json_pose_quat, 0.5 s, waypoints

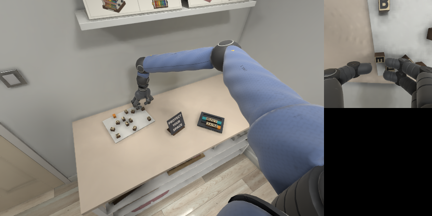R 936 -151 52, 19 5 -98, -15 99 3, 24, tips 0 -24 159, 15 23 160, -15 22 160. Camera 136 -32 808, 67 -23 -70, -32 -95 0
{"arm": {"position": [0.936, -0.151, 0.052], "rotation": [0.096, -0.076, 0.992, 0.020], "gripper": 0.024, "thumb": [0.000, -0.024, 0.159], "index": [0.015, 0.023, 0.160], "middle": [-0.015, 0.022, 0.160]}}

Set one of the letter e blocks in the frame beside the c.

{"arm": {"position": [0.935, -0.147, 0.036], "middle": [-0.015, 0.022, 0.159]}}
